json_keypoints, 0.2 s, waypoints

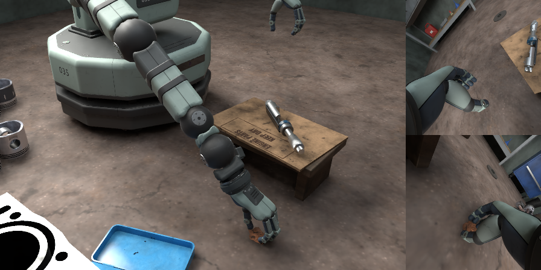R 684 -267 15, 2 3 -100, 100 8 2, 29, tips 13 19 104, 17 59 105, 4 62 105, -11 55 102. L 460 173 306, -2 -10 -99, -97 -24 5, 47, tips 13 -9 104, 17 -69 105, 3 -69 105, -10 -69 103. Camera 970 -806 624, -54 66 -53, 77 64 0
{"right": {"points": [681.6, -270.5, 134.8, 659.1, -268.6, 14.3, 708.2, -264.7, 15.3], "thumb": [12.8, 18.7, 104.1], "index": [17.3, 59.0, 105.4], "middle": [3.8, 62.1, 104.8], "ring": [-10.7, 55.4, 101.9]}, "left": {"points": [462.5, 185.1, 425.5, 427.4, 165.3, 307.7, 492.1, 181.1, 304.6], "thumb": [13.0, -9.4, 104.3], "index": [17.4, -68.6, 104.9], "middle": [3.4, -68.9, 105.2], "ring": [-10.0, -68.6, 102.5]}}

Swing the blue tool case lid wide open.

{"right": {"points": [676.5, -271.9, 133.7, 654.6, -265.4, 13.5, 702.1, -266.6, 14.2], "thumb": [12.7, 19.0, 104.1], "index": [17.3, 60.0, 105.4], "middle": [3.7, 60.3, 104.6], "ring": [-10.7, 61.4, 101.9]}, "left": {"points": [462.5, 185.2, 425.5, 427.5, 165.3, 307.7, 492.1, 181.2, 304.6], "thumb": [13.1, -9.7, 104.3], "index": [17.3, -68.6, 104.9], "middle": [3.7, -69.7, 105.1], "ring": [-9.9, -68.8, 102.5]}}
